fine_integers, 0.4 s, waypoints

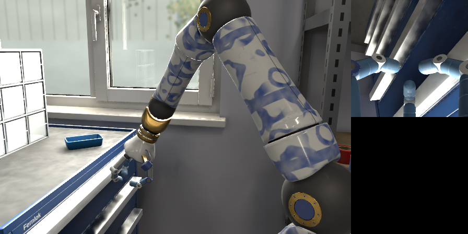R 138 -542 72, 32 -32 -89, 63 -63 45, 30, tips 0 -23 133, 19 12 132, -20 12 133. Camera 472 234 440, -53 -82 -21, -84 55 1
13822,-54216,7155,24938,10350,2528,2995,0,-2310,13296,1904,1162,13239,-2030,1188,13270

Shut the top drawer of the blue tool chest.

9331,-50097,13155,24995,10358,2508,6941,0,-4155,14444,3730,2204,14559,-3781,2227,14568
